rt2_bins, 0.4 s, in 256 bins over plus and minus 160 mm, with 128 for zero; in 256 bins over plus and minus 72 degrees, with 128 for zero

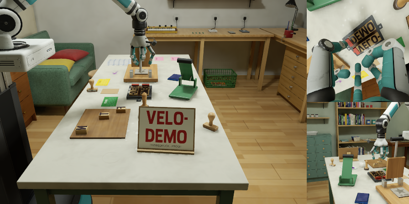R 591 313 178, -1 0 -100, -100 0 1, 47, tips 0 -53 146, 25 -8 109, 12 17 146, -12 16 147, -25 -8 108. Base. Camera 688 -1095 558, -2 91 -40, 100 2 0

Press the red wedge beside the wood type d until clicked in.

0 128 127 129 128 128 128 179 128 128 128 128 128 128 128 128 128 128 128 128 128 128 128 128 128 128
